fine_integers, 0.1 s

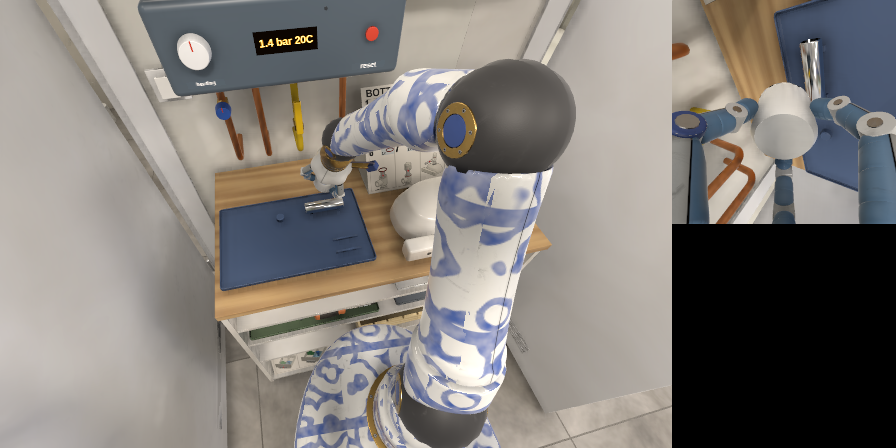R 583 84 154, 52 7 -85, -70 61 -37, 52, tips 0 -34 146, 30 17 147, -29 17 147. Base. Camera 14 141 713, 60 -9 -80, -14 -99 0
58326,8389,15438,-11739,23323,-2336,5220,0,-3429,14620,2975,1744,14655,-2911,1661,14666,0,0,0

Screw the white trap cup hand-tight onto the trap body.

58319,3294,17411,-12087,23326,-2947,3734,0,-1524,13926,475,145,13455,-411,361,13466,0,-2,-3
